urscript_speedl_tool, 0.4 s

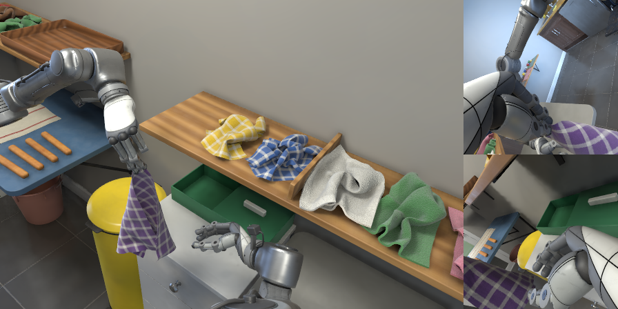R -29 707 585, -95 32 7, 17 29 94, 26, tips 15 30 134, 26 71 135, 7 72 135, -11 43 71. L -170 506 617, 42 90 -14, -19 24 95, 0, tips 18 -45 135, 25 -56 136, 7 -52 136, -11 -46 60. Base. Camera 1637, 4 60 80, 100 -7 0

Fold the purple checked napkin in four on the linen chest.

speedl(in_tool([0.000, 0.000, 0.000, 0.00, 0.00, 0.00]), a=5) # right
rq_move(192) # right
set_thumb([0.000, 0.000, 0.000]) # right
set_index([0.000, 0.000, 0.000]) # right
set_middle([0.000, 0.000, 0.000]) # right
set_ring([0.000, 0.000, 0.000]) # right
speedl(in_tool([0.000, 0.000, 0.000, 0.00, 0.00, 0.00]), a=5) # left
rq_move(255) # left
set_thumb([0.000, 0.000, 0.000]) # left
set_index([0.000, 0.000, 0.000]) # left
set_middle([0.000, 0.000, 0.000]) # left
set_ring([0.000, 0.000, 0.000]) # left
set_base([0.000, 0.000, 0.000])
